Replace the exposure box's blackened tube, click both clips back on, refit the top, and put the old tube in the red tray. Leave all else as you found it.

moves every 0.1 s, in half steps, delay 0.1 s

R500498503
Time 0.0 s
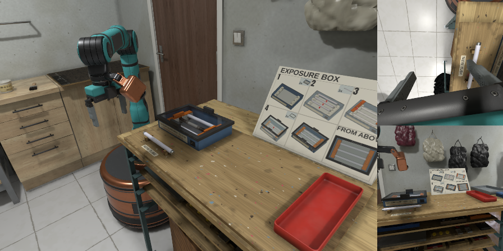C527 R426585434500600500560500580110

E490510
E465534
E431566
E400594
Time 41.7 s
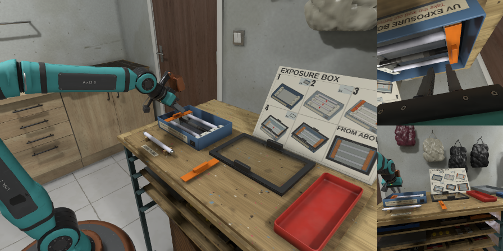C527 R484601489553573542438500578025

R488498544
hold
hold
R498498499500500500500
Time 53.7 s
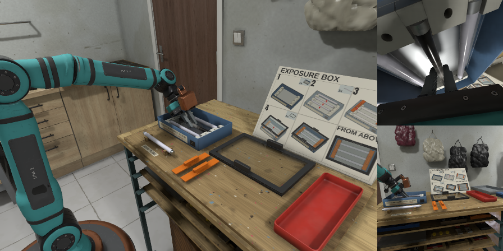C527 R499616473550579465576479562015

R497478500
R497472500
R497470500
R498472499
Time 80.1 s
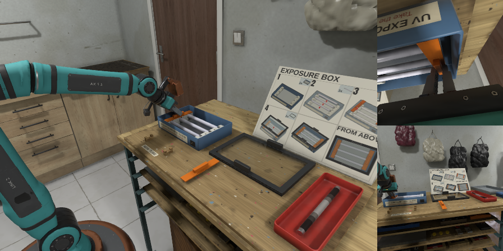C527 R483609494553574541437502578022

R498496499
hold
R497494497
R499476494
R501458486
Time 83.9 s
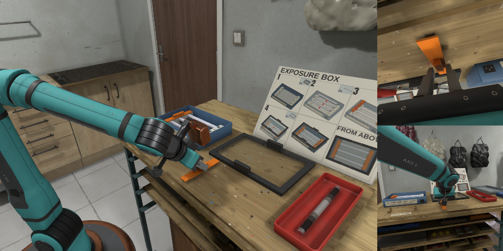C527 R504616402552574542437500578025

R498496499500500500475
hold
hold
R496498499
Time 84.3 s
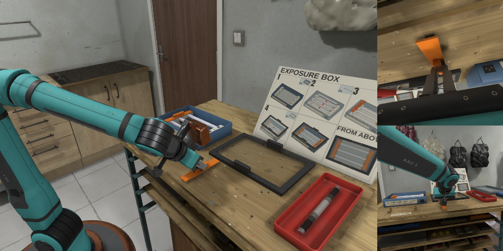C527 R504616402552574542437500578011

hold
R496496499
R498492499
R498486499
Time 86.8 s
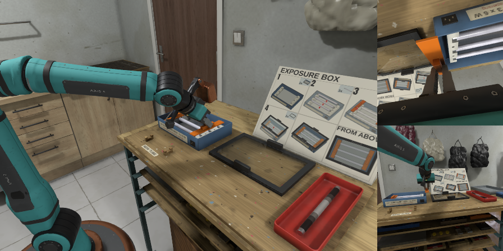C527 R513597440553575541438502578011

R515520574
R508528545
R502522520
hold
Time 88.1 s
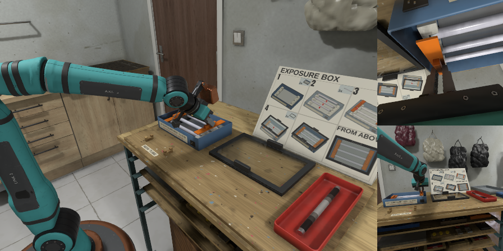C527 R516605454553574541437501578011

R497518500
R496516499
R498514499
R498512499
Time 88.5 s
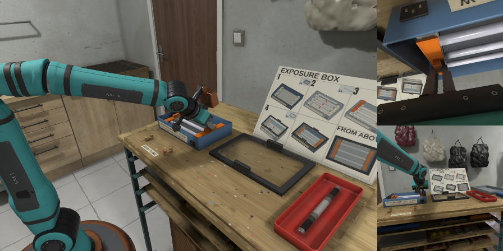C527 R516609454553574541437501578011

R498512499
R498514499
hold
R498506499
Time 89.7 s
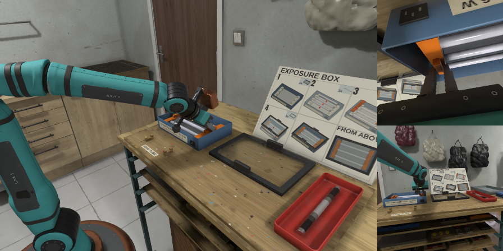C527 R516609454553574542437501578022

hold
R498494499
R498480496500506500500
R499466494500512500500
R503460487500524500500
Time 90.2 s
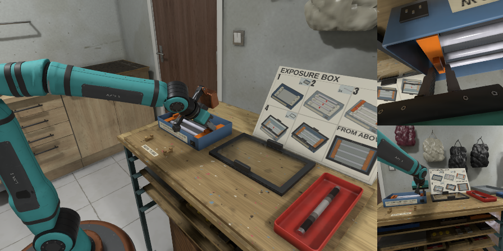C527 R516608454553574541439501579022

R508464476501536498500
R515472462500544497500
R521478449499546497503
R524486440499548497500
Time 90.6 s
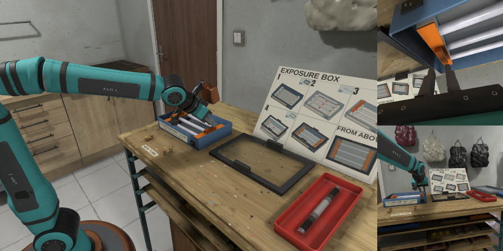C527 R518603450559574532452501588022

R524492434501548498500
R524494432501548498500
R524496430499548498500
R524496432499548498500
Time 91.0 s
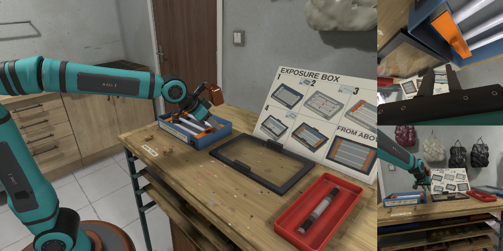C527 R523602439567573513481501598025

R523496433498548498500
R522496434500548498500
R520498433500548498500
R519498433498548498500
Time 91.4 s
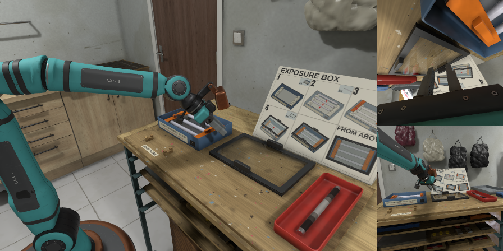C527 R527601428568573494508501600025

R519498434498548498500
R521496433498548498500
R519498434500548498500
R518498433499548498500
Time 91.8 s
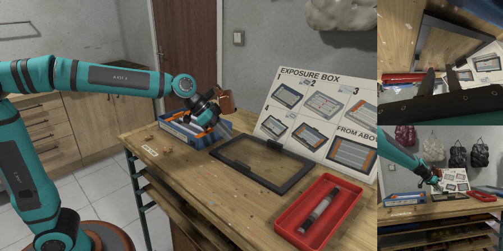C527 R530601419565572478531501595025

R516498433499548498500
R516498432499548498500
R515498434499548498500
R514498438499546498500
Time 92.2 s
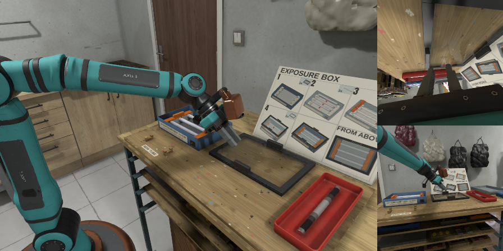C527 R533602408558572462555500583025

R513498445498542501500
R510498457498534501500
R507498468499524501500
R502498480499514499500
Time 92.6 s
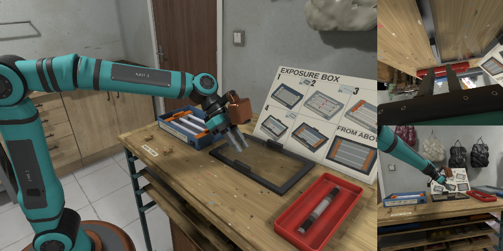C527 R536602399547572449574500568025

hold
hold
R497496500500500500500
R497496500
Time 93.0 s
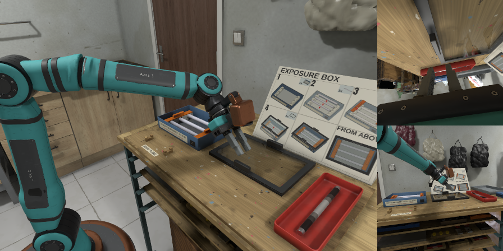C527 R537602397544571446578500563025

hold
R496512499
R496536499
R497558500
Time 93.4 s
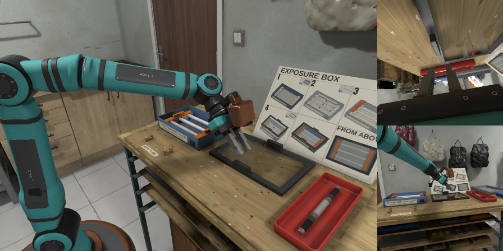C527 R536603397544571446578500563025

R497568500
R497562500
R497546500
R496528499
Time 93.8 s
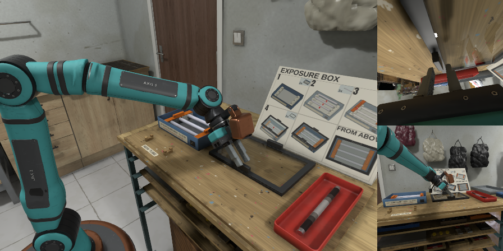C527 R536613397544571446578500563025

hold
hold
R498498499
R498498499500500500475
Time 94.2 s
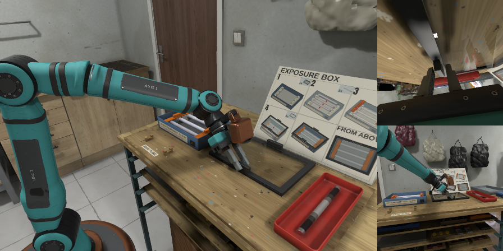C527 R536616397544571446577500563025

hold
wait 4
R498494499
R498488499
R498482499
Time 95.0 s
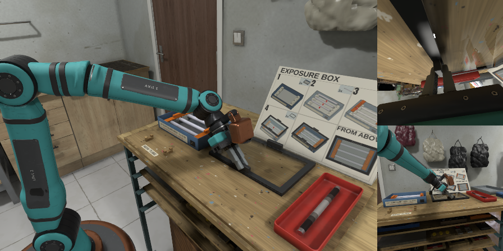C527 R536616397544571446577500563012

R497478500
R497476500
R497476500
R498476499
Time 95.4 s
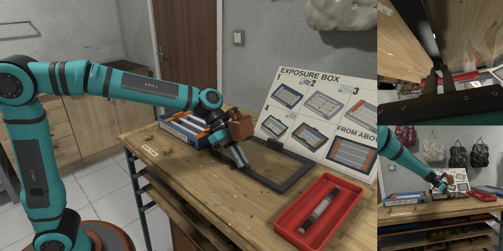C527 R536614397544571445577501563012

R498482499503500497500
hold
hold
hold
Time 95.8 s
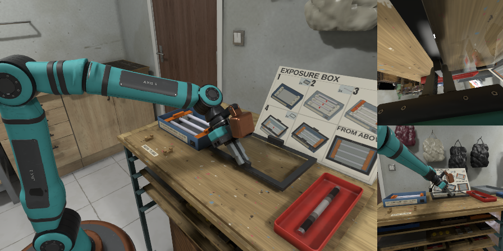C527 R537611397544572446577500563012

R494466501
R489438507
R474414525501500498500
R454414547
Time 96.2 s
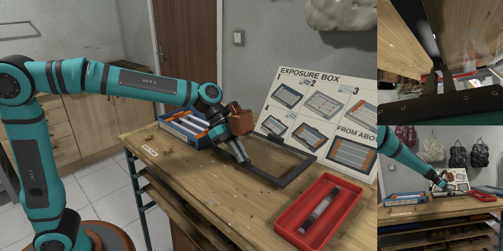C527 R536608397544572446577500563012

R432436574500500500500
R415458591502500501500
R406478602
R402486606502502501500
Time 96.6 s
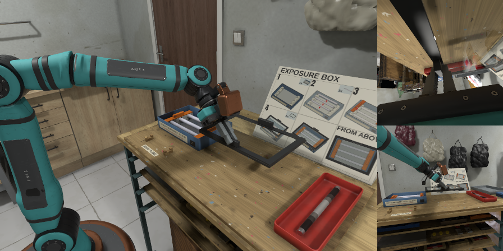C527 R525596409544572446577501563012

R398490608502502501500
R398492608
R399492609502500501500
R399494609
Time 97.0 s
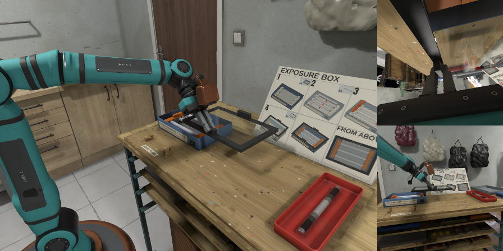C527 R511595425543572445578502563012

R399494609502500501500
R400494607
R407496602503500503500
R414500593
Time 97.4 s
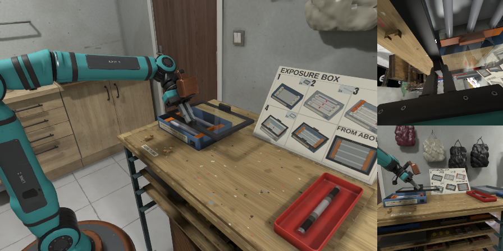C527 R495594443542572445578503563012

R436510569
R459518544
R478518521
hold
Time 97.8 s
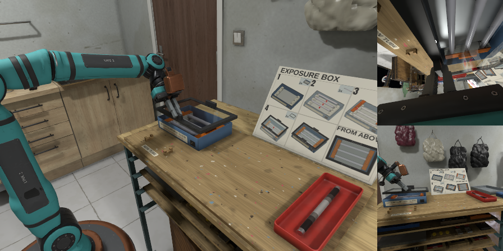C527 R483595456541573446577503563012

R496502502
hold
hold
R498506499
R498514499
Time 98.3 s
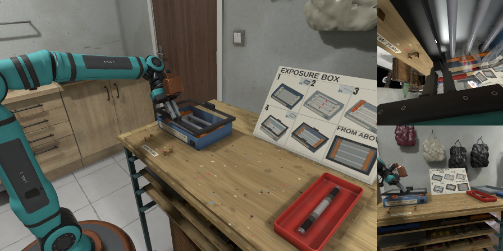C527 R482597457541573446578503563012

R498520499
R497518500
R492512501
R487506503
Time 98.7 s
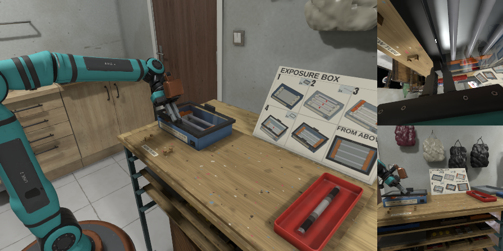C527 R482600457541573446578503563012

R489506501501500496500
R492510501501500493500
R496512499502500491500
R498512499502500491500
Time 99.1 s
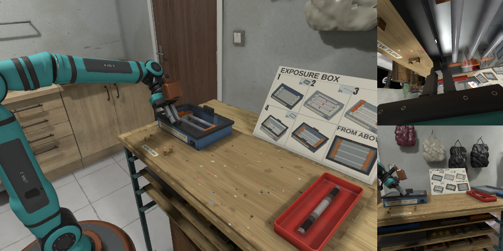C527 R481603457542573446578502563012

R500508497
R500504497501500496500
hold
hold
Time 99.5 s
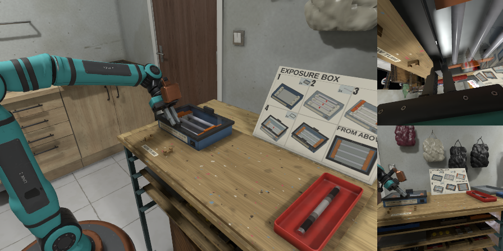C527 R481604457544571446578500563012

hold
R498500499500500500510
hold
hold
hold
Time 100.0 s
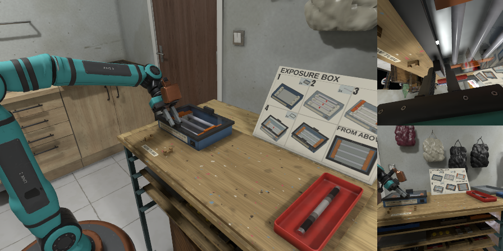C527 R481605457544571446578500563022

R498482499
R498456499
R489422501
R472396506
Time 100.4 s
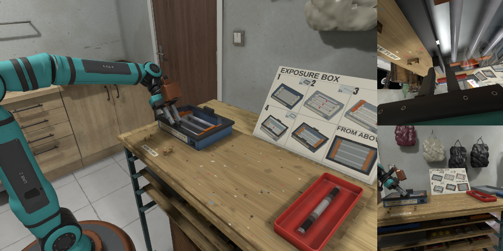C527 R481601457544571446578499563022

R450388511
R432394517
R428414519500500500540
R439436515500500500540
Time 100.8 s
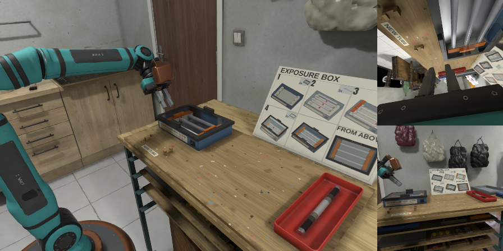C527 R473584459545571446578499563022

R458460510500500500540
R478478505500500500540
R490490500500502500540
R497496497500500500524
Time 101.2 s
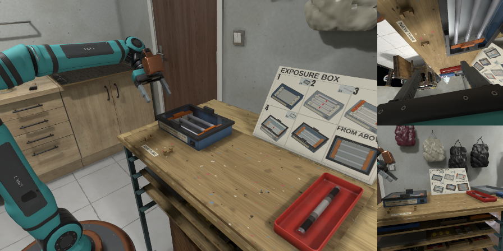C527 R467577461545571446578499563096

hold
R498498499500500500500
hold
hold
hold
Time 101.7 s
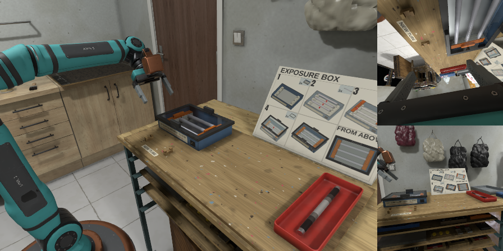C527 R467577461545571446578499563110

hold
hold
hold
hold
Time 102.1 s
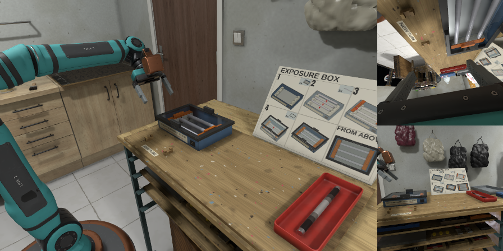C527 R467577461544571446578499563110

hold
hold
hold
